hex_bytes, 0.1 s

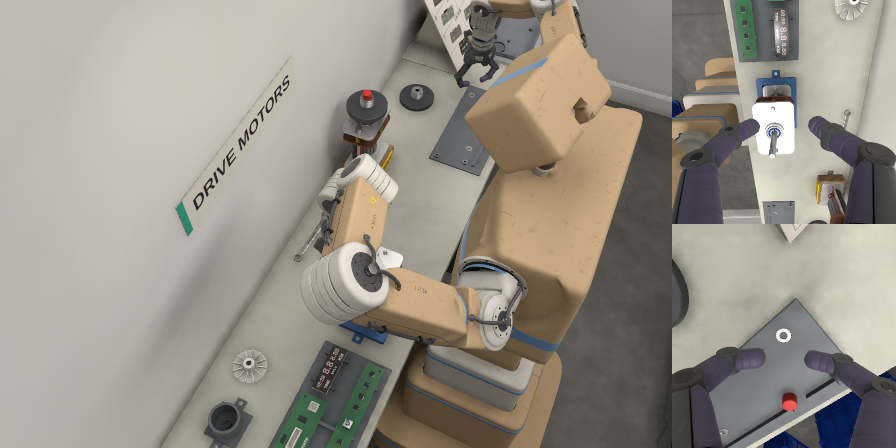R 358 1338 1387, 0 100 -1, 95 0 32, 32, tips 0 -24 130, 0 25 131. L -19 1072 620, 0 100 0, -90 0 44, 46, tips 0 31 146, 0 -31 146. Base. Camera 1388, -3 83 56, 100 4 0

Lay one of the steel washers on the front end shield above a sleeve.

80B80381E800800800C9A8008128008007EF800800800800800800800A26800800800800800800800800800
